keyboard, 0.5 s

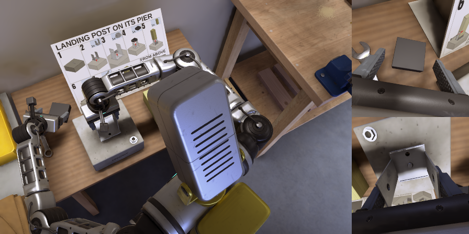R -172 996 453, 0 100 0, -87 0 -49, 77. L -380 1085 521, 9 71 70, 99 0 -13, 89. Base. Camera 1914, 7 90 43, 100 -7 0

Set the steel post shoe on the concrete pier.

R> f17 x10
